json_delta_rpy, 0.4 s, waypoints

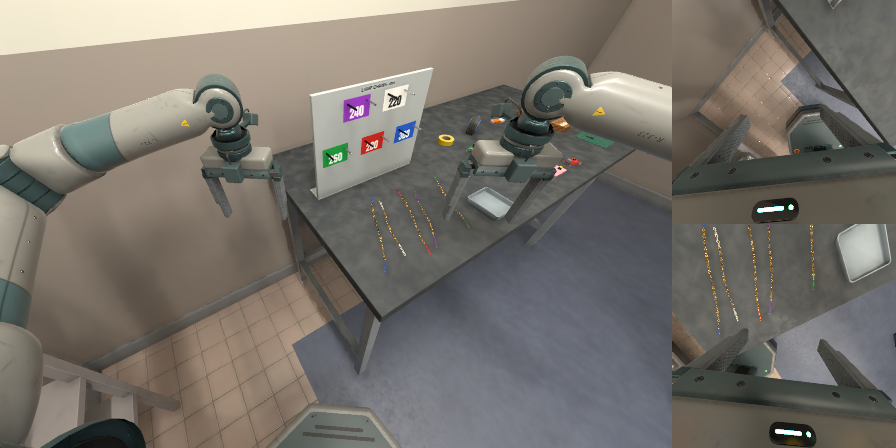R 544 -286 999, 0 0 -100, 0 -100 0, 128. L 556 229 963, 0 0 -100, 0 -100 0, 128. Base. Camera 134 4 1387, 68 5 -73, 6 -100 0

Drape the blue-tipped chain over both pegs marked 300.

{"right": {"position": {"x": 0.6, "y": -0.4, "z": -0.4}, "rotation": {"roll": 0.0, "pitch": -0.1, "yaw": 0.0}}, "left": {"position": {"x": 0.6, "y": -0.4, "z": -0.3}}, "base": {"forward": 2.5, "left": -56.9, "turn_left": 7.9}}
